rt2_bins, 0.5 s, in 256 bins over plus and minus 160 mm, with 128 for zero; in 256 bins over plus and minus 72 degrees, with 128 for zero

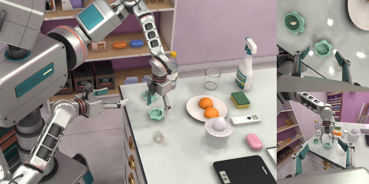R 425 153 234, 21 94 -27, 98 -18 12, 115. L 509 368 50, 0 0 -100, 97 -25 0, 104. Camera 1121 -798 1216, -41 66 -63, 84 54 2

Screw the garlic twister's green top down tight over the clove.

0 128 128 128 128 128 128 51 128 128 113 127 128 127 71
